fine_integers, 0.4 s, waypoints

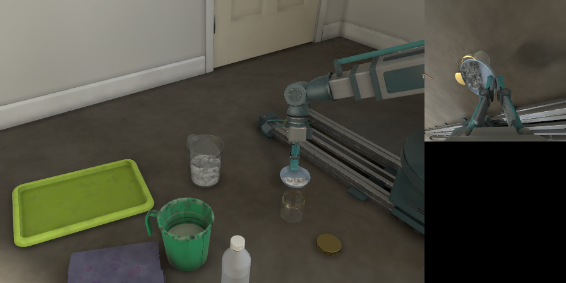R 506 -71 123, -4 32 -95, 6 -94 -33, 4. Base. Camera 618 929 869, 12 -82 -56, -99 -15 1
50564,-7096,12255,-28089,-930,480,413,0,0,0

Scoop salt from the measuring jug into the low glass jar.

50584,-6098,13656,-31082,-976,313,0,-14,12,-2
